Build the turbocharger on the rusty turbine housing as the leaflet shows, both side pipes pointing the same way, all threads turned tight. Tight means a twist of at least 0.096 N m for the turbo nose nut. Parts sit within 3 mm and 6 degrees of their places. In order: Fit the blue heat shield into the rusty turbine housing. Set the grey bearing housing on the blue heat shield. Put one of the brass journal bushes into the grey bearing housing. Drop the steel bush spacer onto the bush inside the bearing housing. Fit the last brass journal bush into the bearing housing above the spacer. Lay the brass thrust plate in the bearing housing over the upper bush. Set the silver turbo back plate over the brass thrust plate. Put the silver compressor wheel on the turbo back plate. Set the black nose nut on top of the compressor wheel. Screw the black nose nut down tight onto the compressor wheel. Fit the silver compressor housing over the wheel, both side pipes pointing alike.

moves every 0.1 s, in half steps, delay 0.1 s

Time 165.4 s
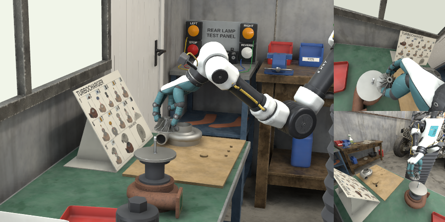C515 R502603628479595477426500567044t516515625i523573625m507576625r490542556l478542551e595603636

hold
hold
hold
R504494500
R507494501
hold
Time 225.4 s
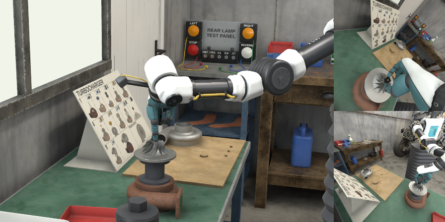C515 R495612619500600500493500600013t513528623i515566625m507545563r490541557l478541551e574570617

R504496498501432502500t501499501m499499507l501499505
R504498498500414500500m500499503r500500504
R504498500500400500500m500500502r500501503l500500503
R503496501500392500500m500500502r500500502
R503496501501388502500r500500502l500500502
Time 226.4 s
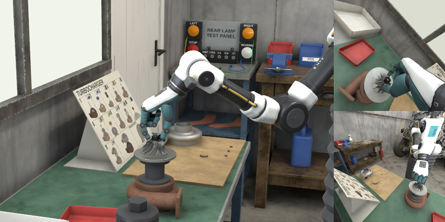C515 R495612619500600501401500486014t515526624i515568625m506543574r490540566l479539560e589599639

R504494498499386498500
R504496498499386498500
R502496499497390499500
R502494499497394499500
R504492498497414499500
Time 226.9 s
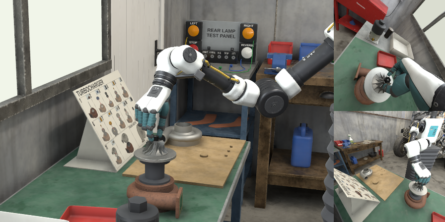C515 R495613619499600501449500414015t515526624i515568625m506543574r490540566l479539560e577589653

R504494498499452498500
hold
hold
R504494500
Rt501505500i500496500
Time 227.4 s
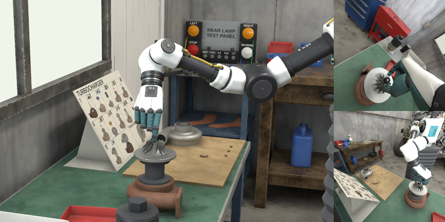C515 R495612619500600500496500400015t515526624i515568625m506543574r490540566l479539560e570580651

R502496499500496500500
R502498499500490500500t500505500
R504496498500490500500t500504500i500496500
Rt500504500i500496500
R504496498501500502500t500499500i500496500
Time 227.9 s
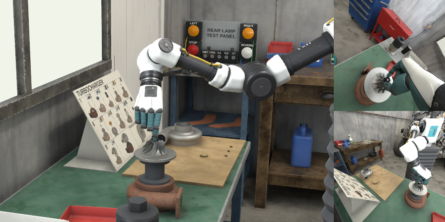C515 R495612619500600500500500400007t515531624i516564625m506543574r490540566l479539560e569578650

Rt500499500
R504496498500502500500t501509498i501493498m500500499r500500499l500500499
R502496499500506500500t502518494i503485494m500500497r500500497l500500497
R503496501500534500500t503524491i504479491
R504496500500568500500t502523491m500500497r500500497l501500497
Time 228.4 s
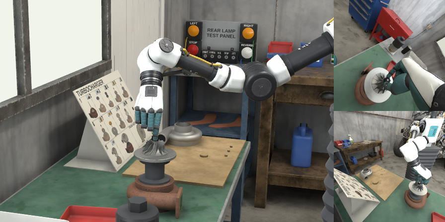C515 R495612619500600500499500400004t515533624i516560625m506544573r490540565l479539558e569578650

R504496498500594500500m500500497r500500497l501501498
R504496498501602502500t504521492i501479491m500500497l501501498
R503496497501608502500t506521492m500500497r500500497l500500498
R501496497500608500500i502480492m500500497l500500498
R502496499500608500500m500500497r500501497l500500498
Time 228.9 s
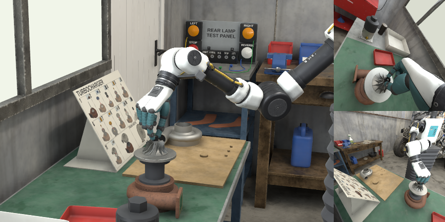C515 R495612619500600500430500429003t513534624i516560625m507544568r490540561l479540555e582595651

R502496499500608500500
R504496498501598502500m500500497r500501498l500501498
R503494497502584499500
R502496499502574499500t507522492i501479491m500501498r500501498
R502496499502570499500
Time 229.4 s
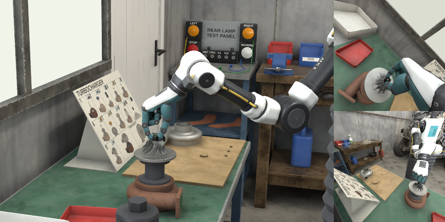C515 R495612619500600499400500508002t511535624i519560625m507544564r490541557l478541552e590598634

R503494501502570499500t511522492i501480492m500501499r499501499l500501499
R503494501502570499500
R505494502502554499500t514523491i503481492r500501500
Rt513522492i502482493
R505496502500510500500t508510497i501491497
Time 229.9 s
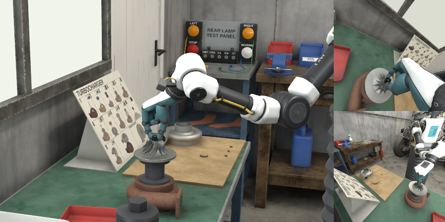C515 R495612619500600500419500558003t508534624i516559625m507545563r490542556l478542551e587592624

Rt501499500i499500500r500499500
Rt501498500i500502500
R506496499502496499500t501496500i499504500
R504496498500474500500t503492500i499506499m500499503r500499502l500498502
R503498497500444500500t504494501i499507500m500500504r500499504l500499503
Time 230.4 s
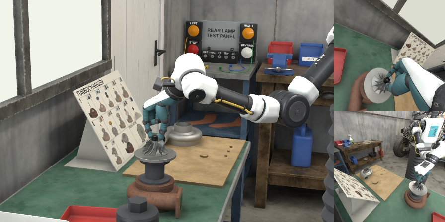C515 R495612619500600500424500565007t508532624i516562625m507545563r490542556l478542551e587592624

R502498499500422500500t505496501i499506500m500500506l501498506
R503498501500414500500t504499500i500501500m500500506r500499506l501500504
R503496501500414500500i500499500m500500504l500500502
R504496498500414500500t501501500r500500504l500500502
R503494497500434500500m500500502r500500502
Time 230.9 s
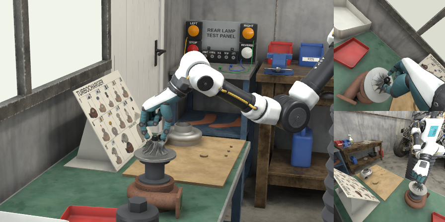C515 R495612619500600500401500514016t514525624i515569625m507544570r490540562l479540556e590598634

Rr500500502
R504496498498492501500m500500502l500500502
Rm500500502
hold
R502496499500504500500t501505500i500496500l501499501
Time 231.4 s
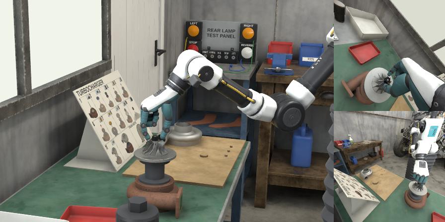C515 R495612619500600500403500477015t515526624i515568625m507544572r490540566l478540558e588599641

R502498499500518500500
R502496499500528500500i500496500
R504496498500522500500t500501500i500499500
Rt500506498i500494498r500500499l500500499
Rt499500500i500499500r499500500l500501500
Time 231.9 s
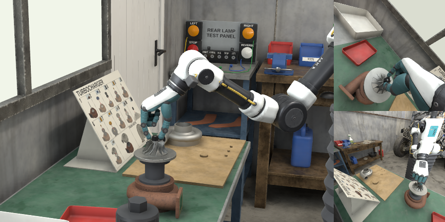C515 R495612619500600500400500491009t515531624i515564625m507544574r490540566l479539560e589599638

Rt500505499i500495499r500500499l500500499
Rt501513496i502488496m500500497r500500498l500500498
Rt502521492i503480492r500500497
Rm500500497r500500497l501500497
R502496499500506500500m500500497r500500497
R502496499500528500500m500500497r500500497l501501498
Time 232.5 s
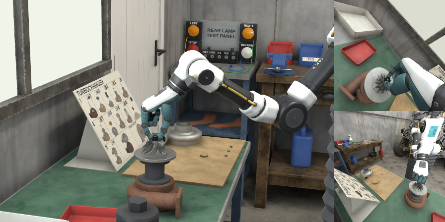C515 R495612619500600500400500491003t516534623i516561624m507544571r490540563l479539557e589599638

R502496499500550500500m500500497r500500497l500500498
R501496497503562501500i503482493m500500497r500500497l500500498
R502496499503564501500
R503496501500564500500t506520493m500500497r500501498l500501498
R503496501500564500500
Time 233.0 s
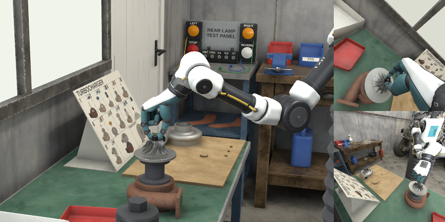C515 R495612619500600500403500525003t512534623i516560624m507544567r490540559l479539554e590597629

R503496503500566500500t510520493i503483494m500500497l500501498
R505494502502560499500i503484494m499501498r499501499
R505494502502538499500t513520493l500501499
Rt511514496i501489496r500501499
Rt504504499i500497499m501499501r501500500
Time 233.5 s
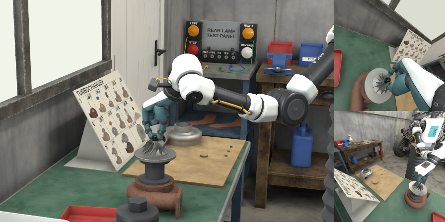C515 R494612619500600500431500572003t506534623i518558624m506545563r490541557l478541551e586590622

R507496501t501499500i499502500l500499501
Rt501496500i499504500r500499501
Rt501496500i499504500
hold
Rt501496500m500500502r500500501l501500501
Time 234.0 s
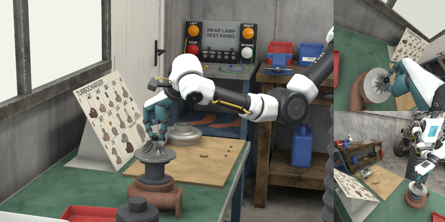C515 R495612620500600501432500573007t507532623i517562624m507544564r491541557l478540552e586590622

Rt504497501i499501500m499499506r500500504l501499502
Rt506497502i499502501m499499507r500499504l501499505
Ri498503501m499500506r500500506
Rt504499501m500500502l500500503
Rm500500502r499501503l500500502
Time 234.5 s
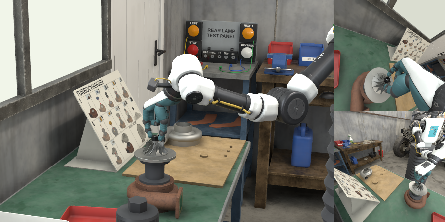C515 R495612619500600500432500573014t513526624i516566625m506543570r491540562l479539556e585590622

Rm500500502l500500502
Rr500500501
R508482503m500500502r500500501
R516462513m500501502
R524454520
R530466524
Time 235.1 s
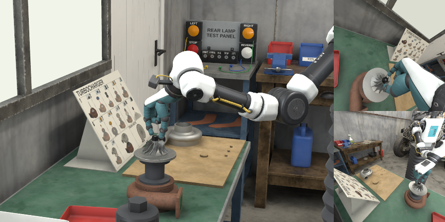C515 R496609620500600500432500573015t515526625i515568625m506543574r490540566l479539559e586590622

R525480518
hold
hold
hold
hold
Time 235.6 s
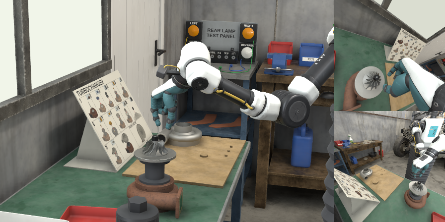C515 R500605624500600500432500573015t515526625i515568625m506544574r490540566l479539559e587592624

Ri500501500
Rt500495501i500507501m500500505
Rt500483502i501517502m499506524
Rt500471500i504527501m498529544
Rt501470498i506527499m501551544
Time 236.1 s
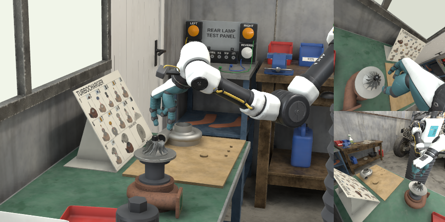C515 R500605624500600500432500573024t514520626i515575627m505544583r490540566l479539559e587592624

Rt501478496i504517497m502551525
Ri503511497m500536506
Ri503506499m500518500
hold
Rt500499500m500503500
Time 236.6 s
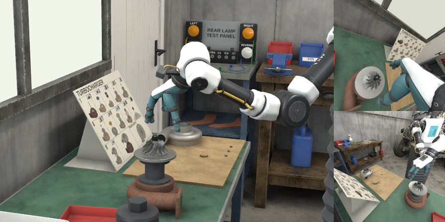C515 R500605624500600500432500573096t515489623i523606624m506603625r490540566l479539559e587592624

hold
R506500513498504501500t500504502i500497501m500495500
R508506540499508503500m500495500
R512512573499512503500
R516516598497518503500
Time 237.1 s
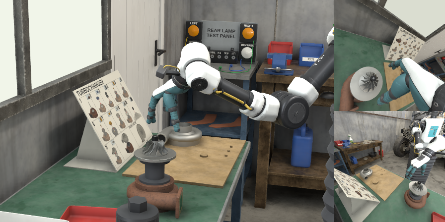C515 R501606629499600500434500575096t515491624i524602626m506602626r490540566l479539559e587593626

R518520612498520505500
R519520614498520505500
R518520612500520504500
R516520613500522504500
R518522612498522505500
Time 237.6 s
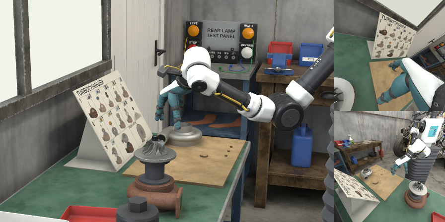C515 R504611655496600498447499585094t515492624i524601626m506601625r490540566l479539559e590601649

R518520614498522505500
R519520614500520504500
R517520615500520504500
R517520615498522505500
R518518612498522505500
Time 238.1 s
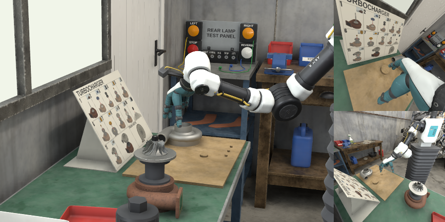C515 R508618685491600498464499593094t515492624i524601626m506601625r490540566l479539559e595600677

R519520614500522504500
R517520615500520504500
R516520613500520504500
R517520615500522504500
R518520612500522504500
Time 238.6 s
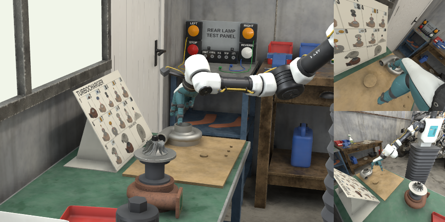C515 R512625717486599499484499599094t515492624i524601626m506601625r490540566l479539559e602589703

R518520612500522504500
R517520615501520506500
R515520611501520506500
R516518604500520504500
R516516593500518504500
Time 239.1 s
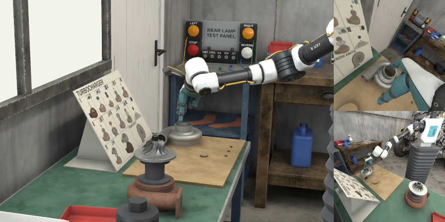C515 R515630744482598501501499600094t515492624i524601626m506601625r490540566l479539559e606577715

R512512573502514504500
R508508555502510504500
R508504534501506502500
R506498515
hold
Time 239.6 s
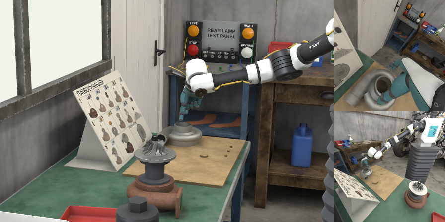C515 R517635763480598502512500599094t515492624i524601626m506601625r490540566l479539559e603576714

hold
hold
hold
R500496496500502500500
hold
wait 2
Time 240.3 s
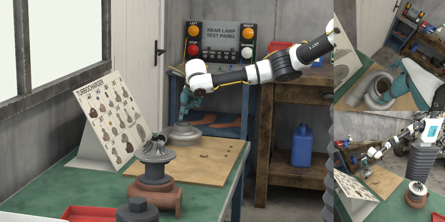C515 R517634763480598503513500599094t515492624i524601626m506601625r490540566l479539559e603576714

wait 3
R503512488
R504528479
R502536480
R502532488
R502528495
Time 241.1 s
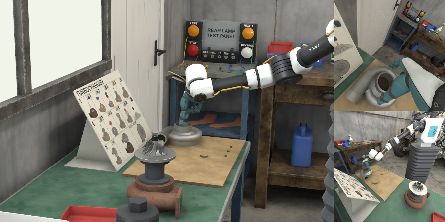C515 R517640760480598503513500599094t515492624i524601626m506601625r490540566l479539559e602580711

R504524498
hold
hold
R501494497
Rt500504500i500498500m500495500
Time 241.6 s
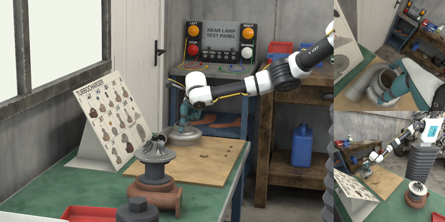C515 R517645760480598503513500599094t515492624i524601626m506601625r490540566l479539559e601583707

Ri500498500
Rt500504500i500499499
Rt500504500m500495500
Rt500504500i500504498m500495500
Rt500504500m500495500
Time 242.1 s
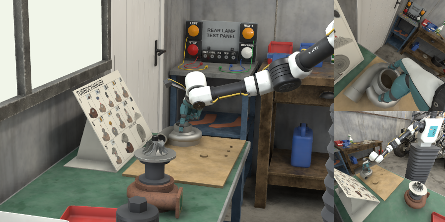C515 R517645760480598503513500599081t515498625i523595627m506595625r490540566l479539559e601583707

Rt500504500i501509498m500495500
Rt499504500m500495500
Rt499504500m500495500
Rt500503500i500504499m500501500
R503496497t500503500m500501500
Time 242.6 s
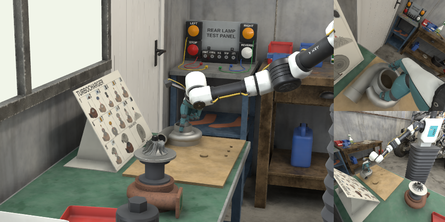C515 R517645760480598503513500599076t515504625i524602626m506589626r490540566l479539559e601583707

Rt500503500
Rt500503500
Rt500503500
Rt500503500
Rt500503500
Rt500503500
hold
Rt500504500i500497501m500497500
Rt501518498i499490503m500490499r500500498l500500498
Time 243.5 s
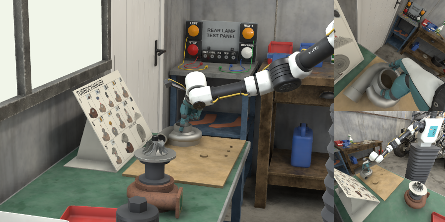C515 R517645760480598503513500599072t515510625i524604625m506591626r490540566l479539559e601583707

Rt502531494i499483503m500483497r500500497
Rt502534492i499483503m500482497l501500497
Rt502533492i500487501m500478496r500500497
Rt502534491i500489500m500476496r500500497l501501498
Rl501501498
Ri499491500r500500497l500500498
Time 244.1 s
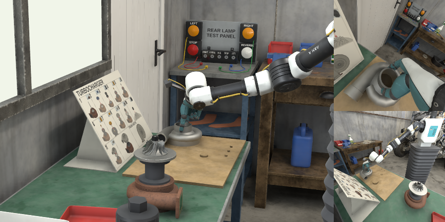C515 R517645760480598503513500599060t516515625i523590628m506590625r490540562l479540556e601584707

Rl500500498
hold
Rr500501497l500501498
hold
R504494498
hold
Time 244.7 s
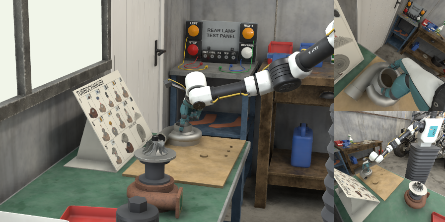C515 R517645760480598503513500599060t516515625i523590627m506590625r490541557l479541552e601583707

Rt501533491r500501499l500501499
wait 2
R503466497r499502499
R502440495501498502500
R496414485503492501500
R493408464500484500500
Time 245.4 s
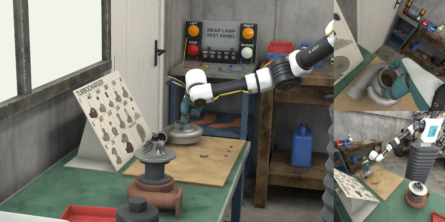C515 R517641760480598502513500599060t515515625i523590627m506591625r490543556l478542551e603581711

R484418437500474500500
R480436419500466500500
R476448408500460500500
R475450411500460500500
R475450411500460500500
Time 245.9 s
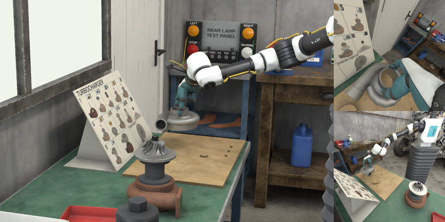C515 R513625744480598498489500599060t515515624i523591627m505591626r490543556l478542551e607566722

R475448411501460502500
R475448413501460502500
R475448413500462500500
R473448412500462500500
R473450412500462500500
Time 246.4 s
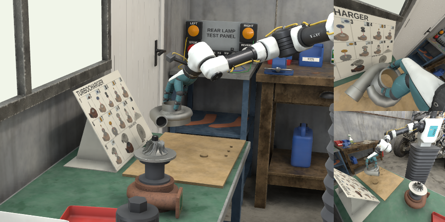C515 R507615724481598492459500591060t515515624i523590627m505591626r490543556l478542551e606559724

R475452411501462502500
R476452408501460502500
R478454409501460502500
R480458408500462500500
R484462407500462500500
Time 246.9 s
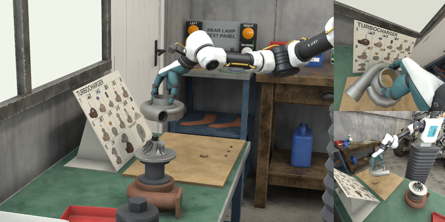C515 R499604699486598485428500570060t515515624i523591627m505591626r490543556l478542551e601574714

R488464405499460503500
R490466406499460503500
R492470405501460502500
R496474404500462500500
R499476402500462500500
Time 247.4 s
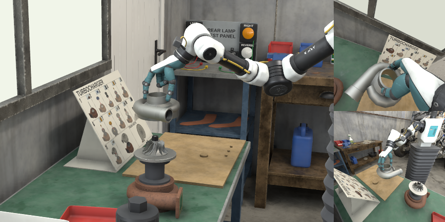C515 R496597675492598481409500541060t515515624i523591627m505591626r490543556l478542551e592586697

R500480404499462503500
R504482407499464503500
R505486415498468501500
R508486427500472500500
R507490445501478502500
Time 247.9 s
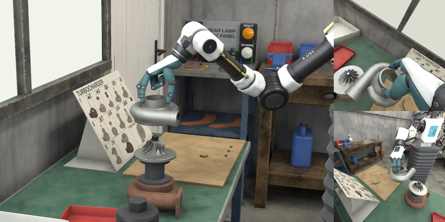C515 R495595653498598480401500513060t515515624i523591627m505591626r490543556l478542551e585592678

R507492460499484503500
R504492479498492501500
hold
hold
hold
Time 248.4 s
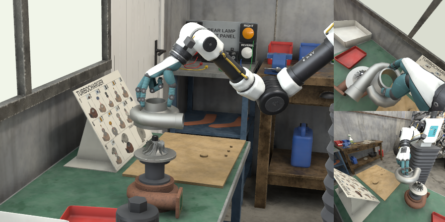C515 R496594643501598479400500498060t515515624i523591627m505591626r490543556l478542551e584593671

hold
hold
R506492499
hold
hold
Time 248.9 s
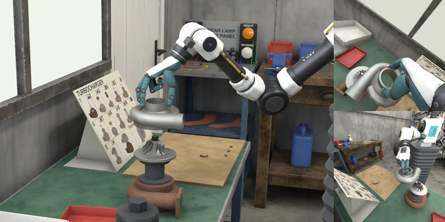C515 R496594643501598479400500498060t515515624i523591627m505591626r490543556l478542551e584593671

hold
hold
hold
Rt501533491i498490500m501476495
hold
